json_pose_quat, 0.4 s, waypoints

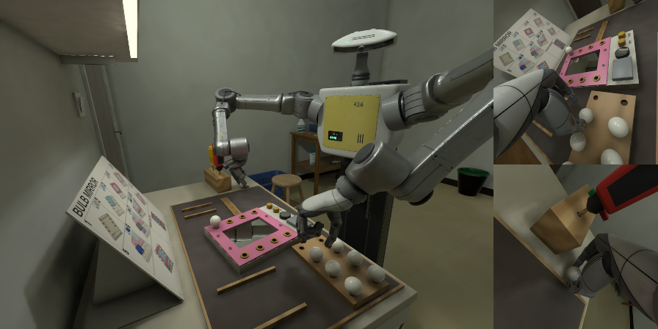R 405 -350 22, -29 13 -95, -18 -98 -8, 14, tips 15 29 134, 16 73 135, 7 47 76, -11 44 67. L 586 179 83, 0 0 -100, -52 85 0, 24, tips 14 -23 134, 16 -80 136, 7 -47 80, -11 -43 72. Base. Camera 1000 444 426, -59 -75 -29, -77 63 -5
{"right": {"position": [0.405, -0.350, 0.022], "rotation": [0.055, -0.983, 0.082, 0.153], "gripper": 0.014, "thumb": [0.015, 0.029, 0.134], "index": [0.016, 0.073, 0.135], "middle": [0.007, 0.047, 0.076], "ring": [-0.011, 0.044, 0.067]}, "left": {"position": [0.586, 0.179, 0.083], "rotation": [0.002, -0.270, 0.963, 0.000], "gripper": 0.024, "thumb": [0.014, -0.023, 0.134], "index": [0.016, -0.080, 0.136], "middle": [0.007, -0.047, 0.080], "ring": [-0.011, -0.043, 0.072]}, "base": [0.000, 0.000, 0.000]}

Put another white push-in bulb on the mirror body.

{"right": {"position": [0.405, -0.350, 0.028], "gripper": 0.000, "thumb": [0.015, 0.034, 0.133], "index": [0.017, 0.068, 0.134], "middle": [0.007, 0.047, 0.073], "ring": [-0.011, 0.044, 0.066]}, "left": {"position": [0.586, 0.180, 0.083], "rotation": [0.002, -0.271, 0.963, -0.001], "thumb": [0.013, -0.023, 0.134], "middle": [0.007, -0.046, 0.080]}}
